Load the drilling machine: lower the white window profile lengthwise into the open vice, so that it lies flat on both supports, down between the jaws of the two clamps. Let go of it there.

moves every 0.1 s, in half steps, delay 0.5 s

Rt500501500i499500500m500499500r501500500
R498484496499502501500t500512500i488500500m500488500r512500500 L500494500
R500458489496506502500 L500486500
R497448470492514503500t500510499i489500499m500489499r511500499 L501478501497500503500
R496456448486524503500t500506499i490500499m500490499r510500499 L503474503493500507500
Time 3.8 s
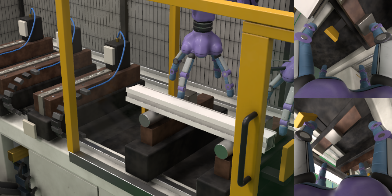C525 R541658615500600500578500438195t500390679i609500679m500609679r391500679 L605658557500600500421500562195t500610679i610500679m500390679r390500679

R495472435483530504500t500505500i489500500m500489500r511500500 L504472504489500509500
R490486434482532505500t500506500i488500500m500488500r512500500 L505472507489500509500
R489498435480532506500t500507500i487500500m500487500r513500500 L506476508489500509500
R487502437479532508500t500508500i488500500m500488500r512500500 L507478507489500509500
R486502441478532507500t500508500i495500500m500495500r505500500 L509478508491500510500
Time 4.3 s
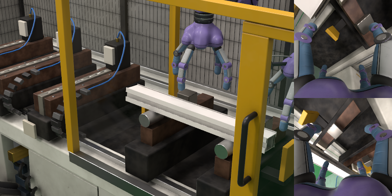C525 R540650610498600495573498432173t500403679i596500679m500596679r404500679 L605654558498600498421500562195t500610679i610500679m500390679r390500679

R485502443478532507500t500509500i495500500m500495500r505500500 L509478511491500510500
R485500445480532506500t500509500i496500500m500496500r504500500 L510480512491500510500
R482496448479532508500t500505500i499500500m500499500r501500500 L512482514489500509500
R481492453479532508500t500505500i488500499m500488499r512500499 L512486514490500507500
R480490457479532505500i498500500m500498500r502500500 L509490511495500506500
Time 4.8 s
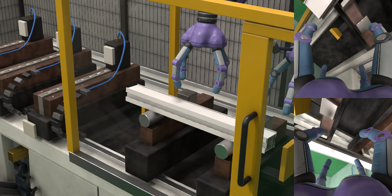C525 R537647592489598481550489414144t500414679i578500679m500578679r422500679 L607647559489599487422500562195t500610679i610500679m500390679r390500679

R480486463480528506500t500506500i493500500m500493500r507500500 L506496505497500503500
R483490474486520506500t500502500i504500500m500504500r496500500 L503500503499500501500
R491494486492512503500m500503500r497500500 L500498500
R495496493i504500500r496500500
hold
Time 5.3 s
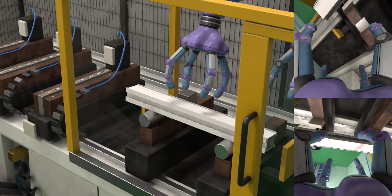C525 R532646578476592470524475406126t500425679i570500678m500570678r430500678 L609642562481596478422499562195t500610679i610500679m500390679r390500679

hold
R500504500
R500518500499500501500
R499536501497502503500
R499550501496502504500
